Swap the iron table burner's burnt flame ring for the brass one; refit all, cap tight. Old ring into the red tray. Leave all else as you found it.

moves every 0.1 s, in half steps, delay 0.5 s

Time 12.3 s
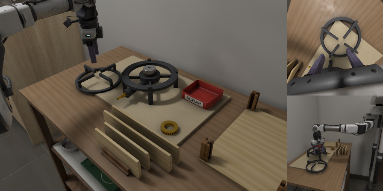C536 R447609467500600500513500599066e394551395

R594500481500596500500e558498518
R592500481498596498500e560502516
R590500480498592498500e559500514
R578504482500582500500e553498511
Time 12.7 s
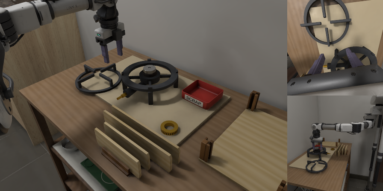C536 R467609463500600500574500568066e404551399

R567502486502570500500
R547508492500554500500
R530516495500540500500
R514514498500522500500
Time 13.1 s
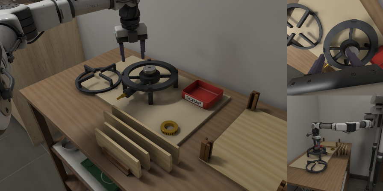C536 R486609459500600500600500506066e417551403

hold
hold
hold
hold
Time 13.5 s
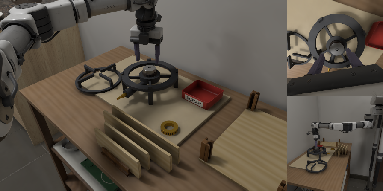C536 R497611457499600500594501465066e425552404

R500520500
R500536498
R500542498
R500530500500500498500
R500518500
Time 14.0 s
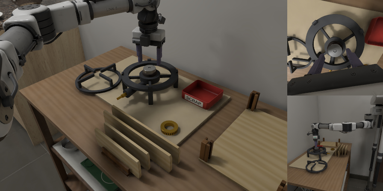C536 R497612457500600500592501462066e425552404

R498506500500500500500
hold
R500498500500500500460
R500498500500500500460
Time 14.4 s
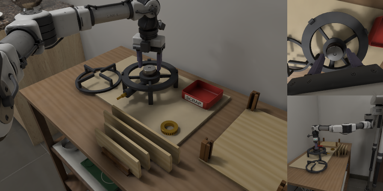C536 R497619457500600500592500462066e425556404

R500500500500500500460
R500500500500500500460
R502500500500500500490
R502500500500500500490e500490500
R502500500500500500490e500490500
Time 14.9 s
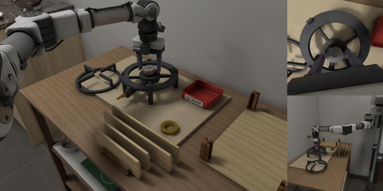C536 R497619457500600500592500462063e425557404

Re502500500
hold
hold
hold
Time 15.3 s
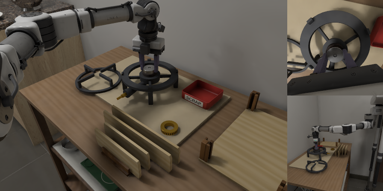C536 R497619457500600500592500462046e425556404

hold
hold
R502500500500498500500
R502500500500492500500
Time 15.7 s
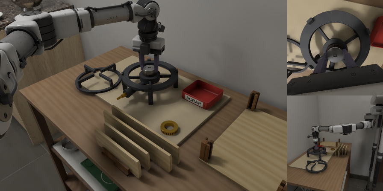C536 R497619457500600500592500462045e425556404

R502500500500474500500
R502500500500454500500
R502500500500428500500e500498500
R502500500500404500500
R500500500500392500500e502500502
R500500500500390500500
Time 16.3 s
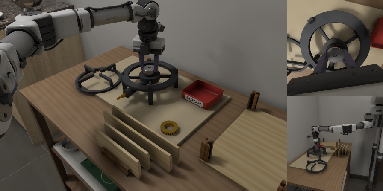C536 R497619457500600500595500469045e425556404

R500500500500390500500e502502502
R500500500500390500500
R500500500500390502500e502502500
R500500500500388502500
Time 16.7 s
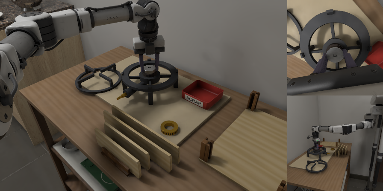C536 R497619457500600500595500531045e425557404

R500500500500388502500e502500500
R500500500500390502500
R500500500500390502500
R500500498500390502500e502504500
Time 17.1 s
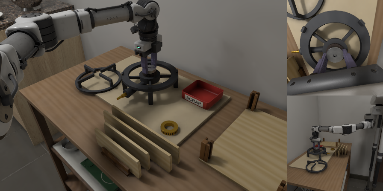C536 R497619457500600500545500589045e425557404

R500500498500390502500
R500500498500390502500e498500498
R500500498500390502500
R500500498500390502500e504502501
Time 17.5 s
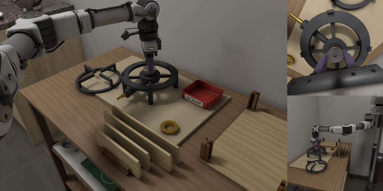C536 R497619457501600500468500595045e425559403

R500500498500390502500
R500500498500390502500e502502500
R502500498498388502500
R502500498498388502500e504502499
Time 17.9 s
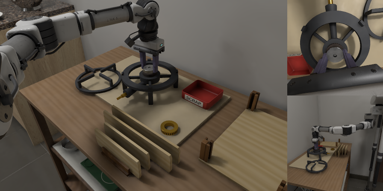C536 R497619457501600500410501544045e425559403

R502500498498390500500
R502500498498390500500
R502500498498390500500e504506499
R502500498498390500500
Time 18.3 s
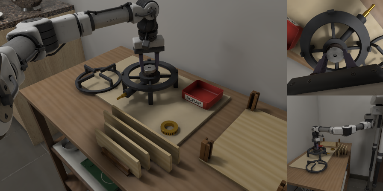C536 R497619457501600500406501467045e425561403

R502500498500390500500e504504501
R502502498500396500500
R502502498500434500500
R502502500500474500500
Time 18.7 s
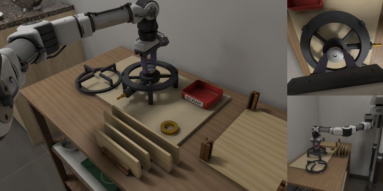C536 R497619457500600500457501410045e425562403

hold
hold
R500500500500500500500
hold
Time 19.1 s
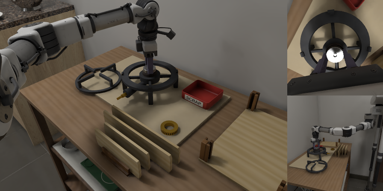C536 R497619457500600500523500403045e425564403

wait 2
R502500500500504500512
R502502498500508500500
R502502498500518500500
R500502500500532500500
R498500500500564500500
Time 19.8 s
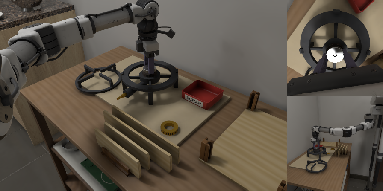C536 R497619457500600500525500403045e425564403

R498498500498594500500e500488502
R500498500498610500500
R500498502500612500500
R500502500500612500500e498492500
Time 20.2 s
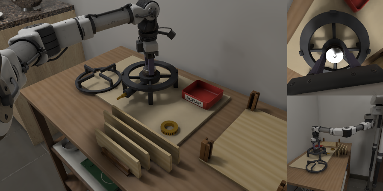C536 R497619457500600500513500401057e425564403

R500502500500614500500
R500500500500614500500e500490502
R500500500500614500500
R500498500500612500500e500492502
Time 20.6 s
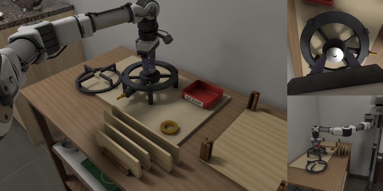C536 R497619457500600500444500417057e425562403

R500500500498612500500
R500500500498614500500e502492502
R500500500500614498500
R500500500500612498500e496488501
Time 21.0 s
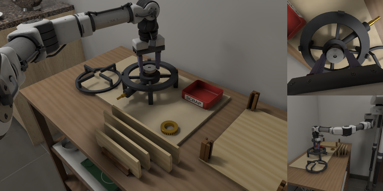C536 R497619457500600500401500484057e425561403

R500500500500612500500
R500500500500614500500
R500500500500614500500e502496502
R500500500500614500500
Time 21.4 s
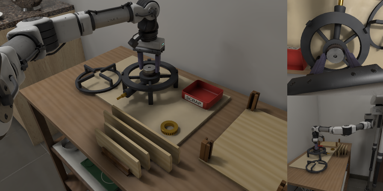C536 R497619457500600500421500561057e425560403

R500498500500612500500
R500500500500612500500e498492500
R500500502500614500500
R500500500500614500500
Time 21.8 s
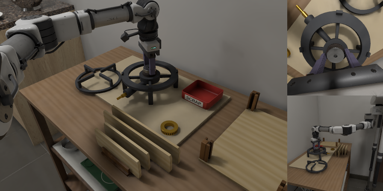C536 R497619457500600500490500599057e425558403

R500500500500612500500e502496502
R500500500500612500500
R500500500500614500500e502494502
R500500500498614500500
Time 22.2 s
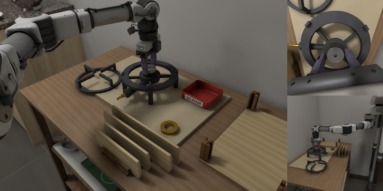C536 R497619457500600500565500576057e425557404

R500500500498608500460
R500500500500576498460e496494501
R500500500500542498460
R498498500500514500500
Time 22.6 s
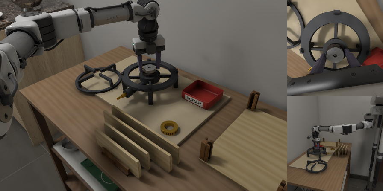C536 R497619457500600500600500505057e425556404

R500500500500496500460
R500500500500474500490
R500500500500454500490
R500500500500426500490
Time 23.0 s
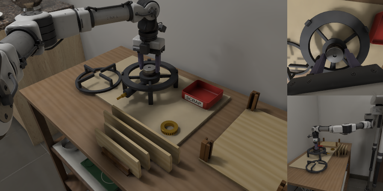C536 R497619457500600500587500451047e425556404

R500500500500402500500e500500500
R500500500500390500500
R500500500500386500500
R500500500500386502500e502502500
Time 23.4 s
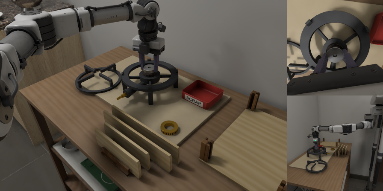C536 R497619457500600500594500465046e425556404

R498500500500386502500
R498500500500386502500e498500498
R498500500500386502500
R498500498500386502500e500502500
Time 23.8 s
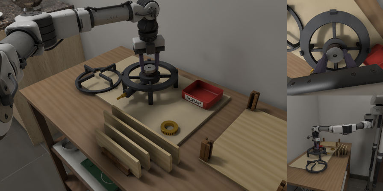C536 R497619457500600500593500538046e425557404

R498500498500386502500
R498500498500386502500e500498500
R498500498500386502500
R498500498500388502500
